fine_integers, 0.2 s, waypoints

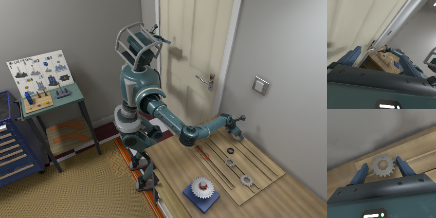R 572 -400 50, 60 2 -80, 8 -100 3, 79. L 286 310 409, 60 -80 -7, -71 -57 42, 110. Base. Camera -132 -1156 1063, 20 73 -66, 96 -27 -1
57214,-39953,4954,29689,1336,9941,7901,28605,30989,40916,17698,-4459,13214,11000,0,0,0

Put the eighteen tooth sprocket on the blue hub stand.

57543,-40108,4953,29709,1467,9950,7901,28564,30984,40929,17695,-4464,13217,11000,-10,-3,-1
